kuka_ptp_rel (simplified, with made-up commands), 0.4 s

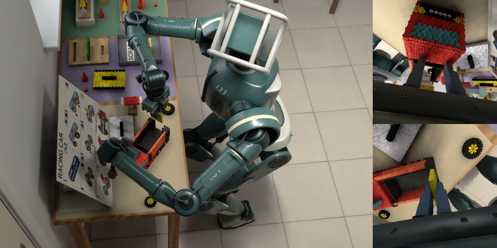R joints 91 20 -81 117 95 -98 -37, 329 -22 148, 0 -1 -100, -72 -70 1, 8. L joints 70 32 -65 85 -73 98 99, 438 91 104, -40 -40 -82, 71 -70 0, 34. Torso joints 280. Base. Camera 482 970 1673, -14 -51 -85, -98 22 3

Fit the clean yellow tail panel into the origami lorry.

R: PTP_REL {A1 0.60, A2 -1.38, A3 -1.07, A4 -0.43, A5 0.10, A6 1.03, A7 0.42}
R: GRIP(5.1)
L: PTP_REL {A1 -0.16, A2 0.02, A3 -0.06, A4 -0.04, A5 -0.11, A6 -0.12, A7 -0.17}
L: GRIP(34.2)
SET_torso({t1 1.6})
